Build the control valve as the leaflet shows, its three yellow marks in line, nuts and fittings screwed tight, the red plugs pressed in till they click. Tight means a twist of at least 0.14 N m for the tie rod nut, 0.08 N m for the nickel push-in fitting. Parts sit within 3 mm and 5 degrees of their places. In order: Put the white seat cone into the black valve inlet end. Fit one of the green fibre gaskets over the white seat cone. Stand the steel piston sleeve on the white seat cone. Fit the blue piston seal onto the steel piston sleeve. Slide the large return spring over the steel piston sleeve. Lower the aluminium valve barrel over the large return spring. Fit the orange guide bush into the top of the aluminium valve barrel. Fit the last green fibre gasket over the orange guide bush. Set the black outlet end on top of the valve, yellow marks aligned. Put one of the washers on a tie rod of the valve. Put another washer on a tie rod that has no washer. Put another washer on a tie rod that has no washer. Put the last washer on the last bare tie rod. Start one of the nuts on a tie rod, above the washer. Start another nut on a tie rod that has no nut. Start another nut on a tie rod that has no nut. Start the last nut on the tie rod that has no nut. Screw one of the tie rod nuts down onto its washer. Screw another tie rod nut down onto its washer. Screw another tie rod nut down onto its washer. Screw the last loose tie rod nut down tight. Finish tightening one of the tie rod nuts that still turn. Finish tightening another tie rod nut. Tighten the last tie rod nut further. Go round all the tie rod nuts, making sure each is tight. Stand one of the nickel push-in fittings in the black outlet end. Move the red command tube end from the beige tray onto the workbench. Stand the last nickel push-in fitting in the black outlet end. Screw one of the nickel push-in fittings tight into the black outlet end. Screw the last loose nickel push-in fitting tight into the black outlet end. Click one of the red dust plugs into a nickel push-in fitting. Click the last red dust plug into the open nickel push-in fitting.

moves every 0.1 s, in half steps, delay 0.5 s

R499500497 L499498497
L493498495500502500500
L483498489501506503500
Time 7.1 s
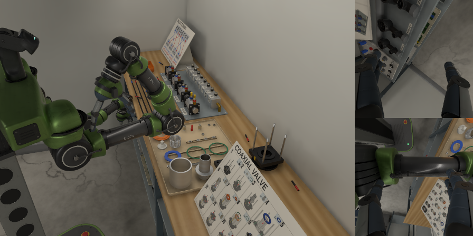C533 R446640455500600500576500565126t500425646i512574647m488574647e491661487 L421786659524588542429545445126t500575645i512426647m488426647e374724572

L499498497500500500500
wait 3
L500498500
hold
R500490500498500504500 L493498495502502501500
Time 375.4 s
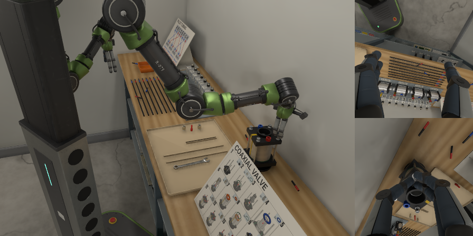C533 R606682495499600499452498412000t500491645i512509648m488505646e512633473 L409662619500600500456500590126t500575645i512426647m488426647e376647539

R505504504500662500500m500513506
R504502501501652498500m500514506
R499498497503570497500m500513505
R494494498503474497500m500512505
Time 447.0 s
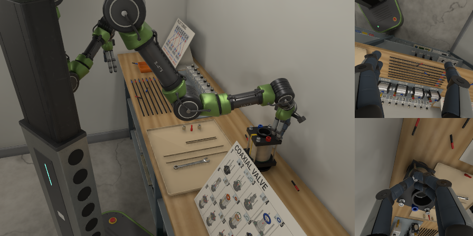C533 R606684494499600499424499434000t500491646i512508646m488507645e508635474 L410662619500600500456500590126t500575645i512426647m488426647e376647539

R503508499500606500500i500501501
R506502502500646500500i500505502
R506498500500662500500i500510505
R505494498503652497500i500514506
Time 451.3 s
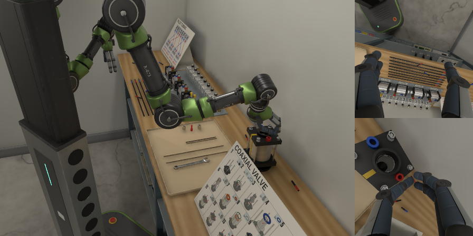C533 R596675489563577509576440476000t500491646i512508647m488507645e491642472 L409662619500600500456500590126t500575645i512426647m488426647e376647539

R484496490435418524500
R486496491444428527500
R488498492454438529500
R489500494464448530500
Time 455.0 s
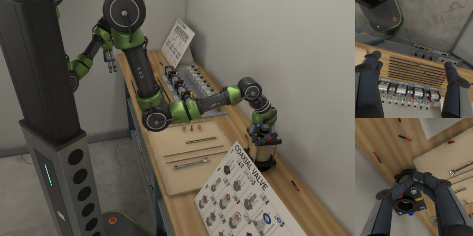C533 R582681480500600500401500512000t500491646i512508647m488507645e481645471 L409662619500600500456500590126t500575645i512426647m488426647e376647539

R500502506
R498510499
R497516497500508500500
R499516496499550502500
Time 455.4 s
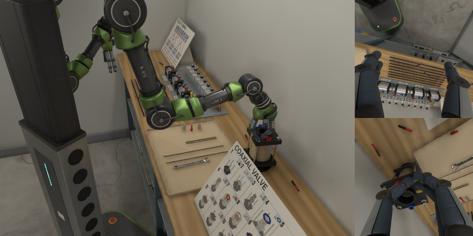C533 R584681489500600500401500512000t500491646i512508647m488507645e484644473 L409662619500600500456500590126t500575645i512426647m488426647e376647539

R504512495499598502500
R504508493500636500500
R503506491498658499500
R498504493499666497500
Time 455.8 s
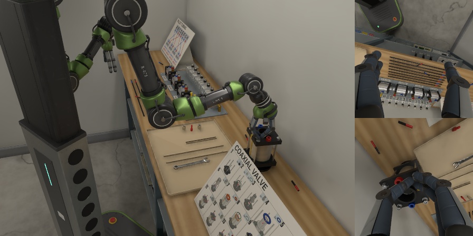C533 R585682490500600500401500512000t500491646i512508647m488507645e485644474 L409662619500600500456500590126t500575645i512426647m488426647e376647539

R496500494496652499500
R494490498496570499500
R497486501496474499500i500502502
R504482501498396499500i500503502
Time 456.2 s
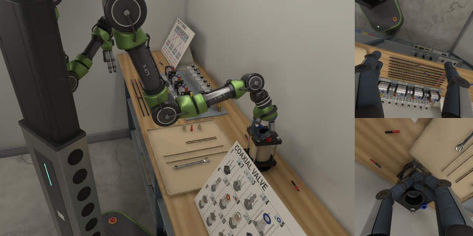C533 R585683490498600501417498556000t500491646i512508647m488506644e488643476 L409662619500600500456500590126t500575645i512426647m488426647e376647539

R507484498500356500500
R506494500501340498500
R503508503501350496500i500499499
R499516502499432496500
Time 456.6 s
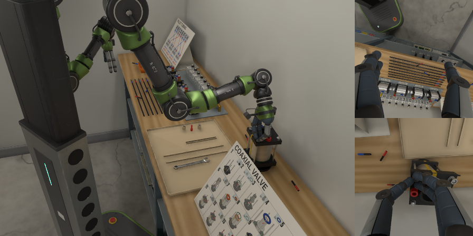C533 R584683489500600501468499595000t500491646i512507646m488507645e497640480 L410662619500600500456500590126t500575645i512426647m488426647e376647539

R496518501499528496500
R498510495499606497500i500498499
R499502491501646498500i500498499
R498500493499662497500
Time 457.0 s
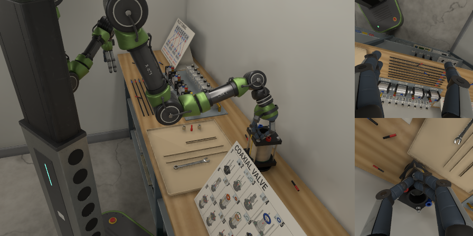C533 R585682490497600501414497550000t500491646i512510648m488507645e490642477 L409662619500600500456500590126t500575645i512426647m488426647e376647539

R495496496497652497500i500502501
R496490499496572499500i500503502
R497484501498476499500i500504503
R504482499500398500500i500505504
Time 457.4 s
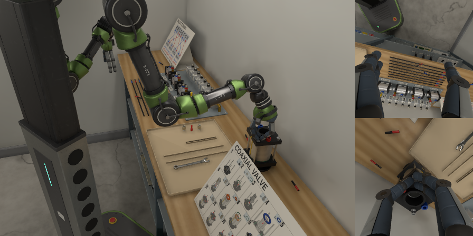C533 R585684490498600501417498556000t500491646i512507646m488507645e488643476 L409662619500600500456500590126t500575645i512426647m488426647e376647539

R509484499501356498500i500500499
R504496499499340497500i500498498
R501508503499352496500
R497516501499434496500
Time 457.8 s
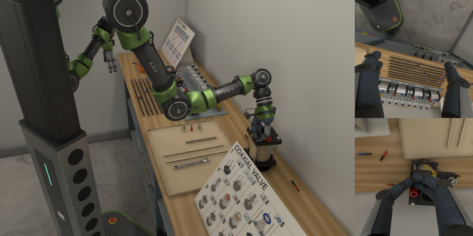C533 R584683489499600501468499595000t500491646i512507646m488508645e497640480 L409662619500600500456500590126t500575645i512426647m488426647e376647539

R496518501499528496500
R498512495501606498500i500500501
R501508492501646498500
R498504493500664500500i500503503
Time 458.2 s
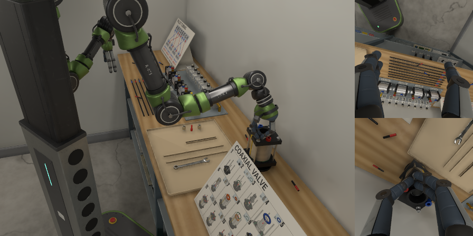C533 R585682490498600500413498550000t500491646i512508647m488507645e490642477 L409662619500600500456500590126t500575645i512426647m488426647e376647539

R496500494498654499500i500501501
R495494496496572499500i500500499
R496486499496476499500i500499498
R503482499498396499500i500499498
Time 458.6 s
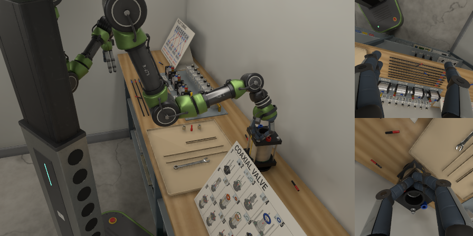C533 R584683490499600501417499556000t500491646i512507646m488506644e488643476 L409662619500600500456500590126t500575645i512426647m488426647e376647539

R507482498500356500500i500498498
R506496500499340497500
R503510503499352496500i500500501
R499518502499434496500
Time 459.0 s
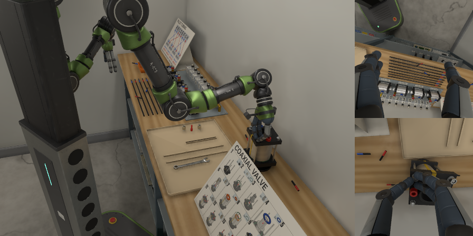C533 R584683489500600501468499595000t500491646i512509647m488507645e497640480 L410662619500600500456500590126t500575645i512426647m488426647e376647539

R496518499499528496500
R496510494501606498500
R499502491501646498500i500501501
R496500492498662499500i500504502
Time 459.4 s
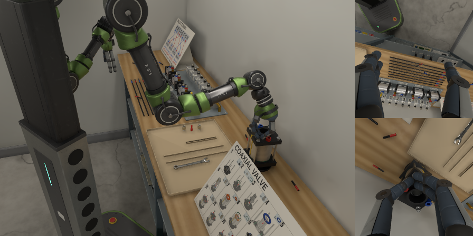C533 R585682490498600501413498550000t500491646i512507645m488507645e490642477 L409662619500600500456500590126t500575645i512426647m488426647e376647539

R493496496496652499500i500507504
R494490500496572499500i500510505
R497486501498476499500i500512505
R504484501500398500500i500513504
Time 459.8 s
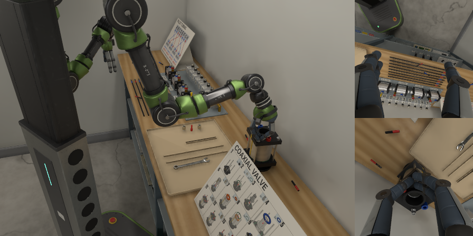C533 R585684490499600501417499556000t500491646i512505645m488507645e488643476 L409662619500600500456500590126t500575645i512426647m488426647e376647539

R507486498500356500500i500508501
R504496499499342497500i500496498
R501508503499352496500i500492497
R497516501499434496500i500491497
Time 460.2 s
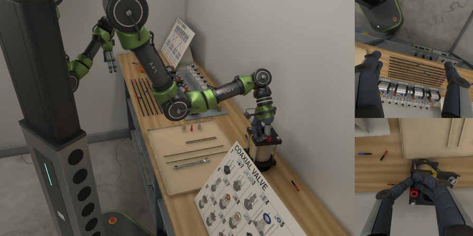C533 R584683489500600501468499595000t500491646i512508647m488507645e497640480 L410662619500600500456500590126t500575645i512426647m488426647e376647539

R496518501499528496500
R498510495501606498500
R501502492501646498500i500498499
R498498493498662499500
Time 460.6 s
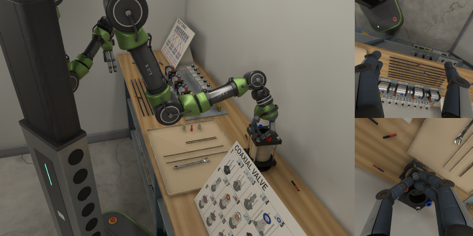C533 R585682490498600500413498550003t500491646i512515649m488507645e490642477 L409662619500600500456500590126t500575645i512426647m488426647e376647539

R494494494496652499500
R494490498496572499500i500501501
R497484501498476499500i500502502
R503482499498396499500m500498498
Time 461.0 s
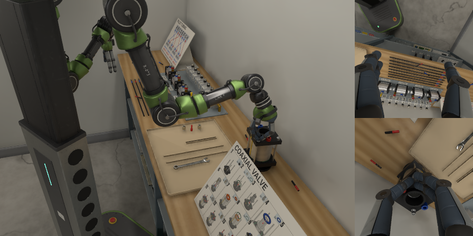C533 R585684490499600501418498557000t500491646i512508646m488507645e488643476 L409662619500600500456500590126t500575645i512426647m488426647e376647539

R507484498500356500500i500502502m500498498
R504496499499340497500i500500499
R503508503499352496500i500499499
R499518504499432496500
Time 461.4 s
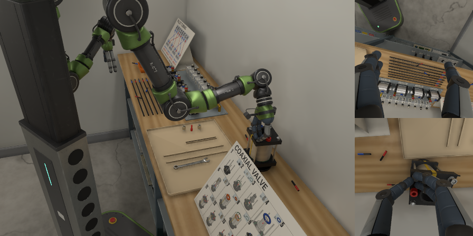C533 R584683489500600501468499595000t500491646i512507646m488508646e497640480 L410662619500600500456500590126t500575645i512426647m488426647e376647539

R496518501499528496500
R498510495501606498500
R501500490501646498500
R496500492501662498500
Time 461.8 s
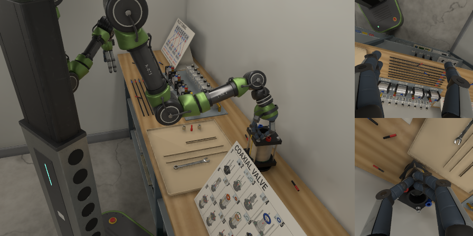C533 R585682490498600500413498550000t500491646i512509648m488506644e490642477 L409662619500600500456500590126t500575645i512426647m488426647e376647539

R491498497499652497500i500502501
R496490499496572499500i500503501
R503482499498476499500
R502482501498396499500i500504502
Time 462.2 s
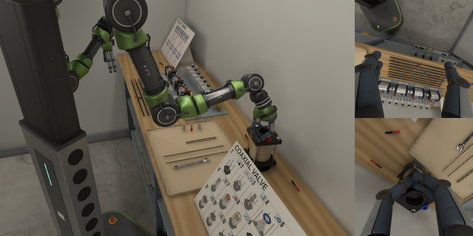C533 R585684490499600501417499556000t500491646i512507646m488506643e488643476 L409662619500600500456500590126t500575645i512426647m488426647e376647539

R499488504500364500500i500504502
R497492503499390497500i500501501
Ri500498499
hold
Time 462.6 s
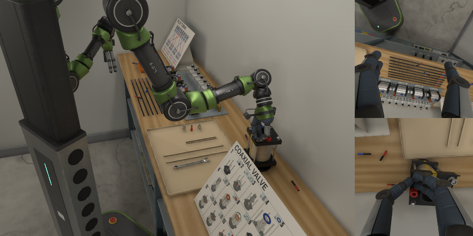C533 R584683489500600501468499595000t500491646i512508646m488506644e497640480 L410662619500600500456500590126t500575645i512426647m488426647e376647539

R498500499501490498500i500497498
R498500499i500498499
hold
hold
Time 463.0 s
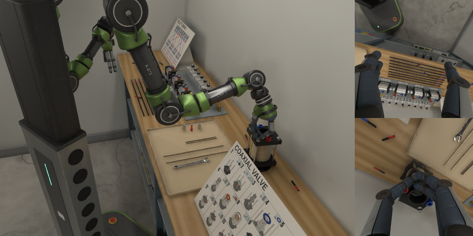C533 R584682490499600500420499560001t500491646i512511648m488506644e490642477 L409662619500600500456500590126t500575645i512426647m488426647e376647539

R498506499500450500500
R502512501500418500500
R500516500498458499500
R501512498499538497500
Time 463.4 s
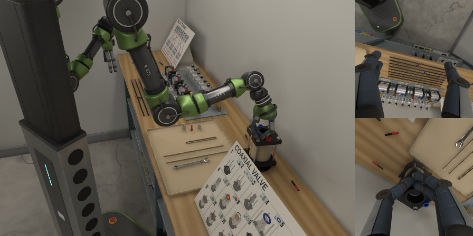C533 R585682490500600500415500553000t500491646i512509647m488506644e488643477 L409662619500600500456500590126t500575645i512426647m488426647e376647539

R500506494501610498500
R501502490501648498500
R498498493499662497500i500501501
R494496494496652499500i500502502
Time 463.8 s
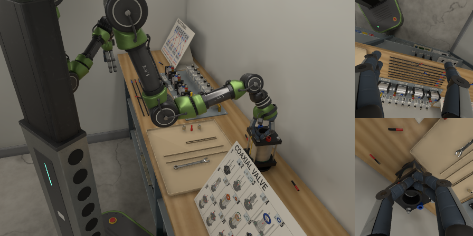C533 R585683490499600500405499531000t500491646i512508646m488506644e487644476 L409662619500600500456500590126t500575645i512426647m488426647e376647539

R494490498496572499500i500503503
R497484501496476499500t500500499
R504482499498396499500
R507484498500356500500t500499500i500499498
